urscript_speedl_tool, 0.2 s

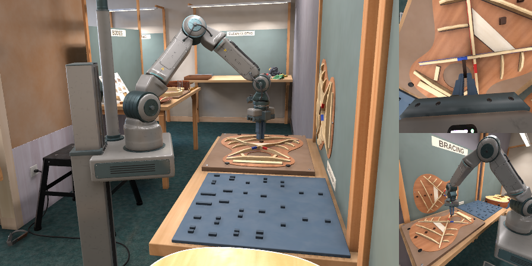R 246 390 1498, -1 100 0, 87 1 50, 7. Base. Camera 482, -1 24 97, 100 3 0

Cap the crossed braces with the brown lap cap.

speedl(in_tool([0.041, 0.090, 0.049, -0.01, 0.03, -0.15]), a=5)
rq_move(255)
set_base([0.000, 0.000, 0.00])
